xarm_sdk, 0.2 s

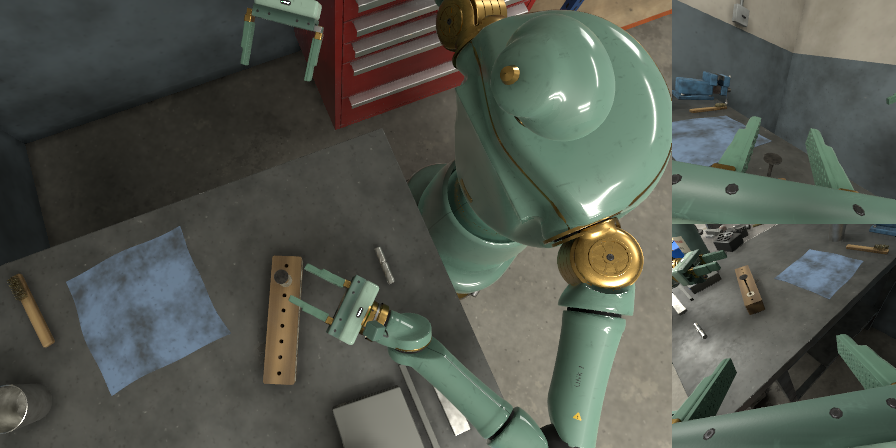R 496 -291 226, 51 66 -55, 81 -59 4, 110. L 592 97 170, 67 -73 12, -74 -67 0, 51. Camera 571 199 976, -9 -22 -97, -93 36 0
right.set_servo_cartesian([496.0, -290.6, 225.5, 176.1, -56.3, 57.2])
right.set_gripper_position(850)
left.set_servo_cartesian([591.6, 96.6, 169.9, 0.6, -83.4, 131.8])
left.set_gripper_position(390)

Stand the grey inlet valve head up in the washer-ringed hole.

finish()
